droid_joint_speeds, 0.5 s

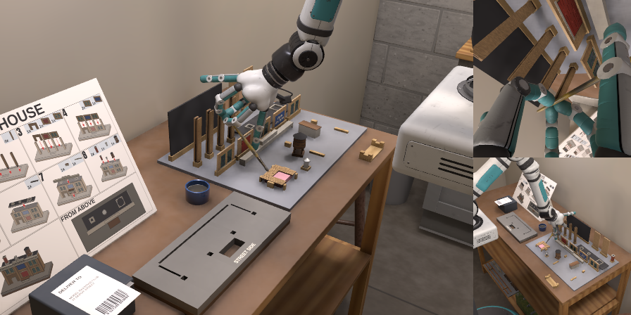R joints 14 42 122 131 32 122, 629 -34 130, 65 25 -72, -19 97 17, 3, tips 0 -8 132, 100 -32 140, 6 8 133, -6 8 133, -100 -33 140. Torso joints 865. Base. Camera -16 952 690, 45 -74 -49, -84 -54 4

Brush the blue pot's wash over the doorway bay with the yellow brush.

[0.04, -0.02, 0.08, 0.02, 0.04, -0.07, 1.00, 0.000, 0.000, 0.000, 0.000, 0.000, 0.000, 0.000, 0.000, 0.000, 0.000, 0.000, 0.000, 0.000, 0.000, 0.000, 0.000, 0.000, 0.000, 0.000]
